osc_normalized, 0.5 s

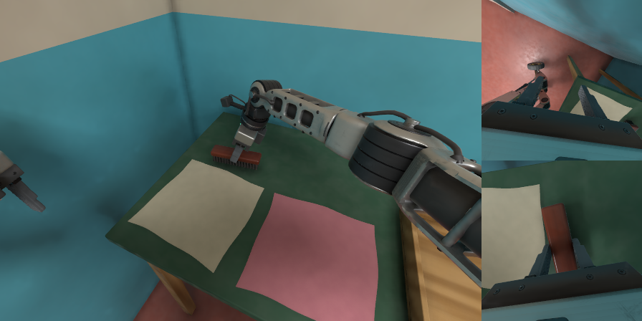R 604 14 46, 9 33 -94, 96 -28 0, 41. L 301 369 157, 0 0 -100, 97 -26 0, 69. Base. Camera 123 1 475, 72 0 -69, 1 -100 0

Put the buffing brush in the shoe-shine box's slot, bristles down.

[-0.157, -0.263, 0.447, 0.004, -0.004, -0.028, 0.39, 0.000, 0.000, 0.000, 0.000, 0.000, 0.000, -0.26, 0.000, 0.000, 0.000]
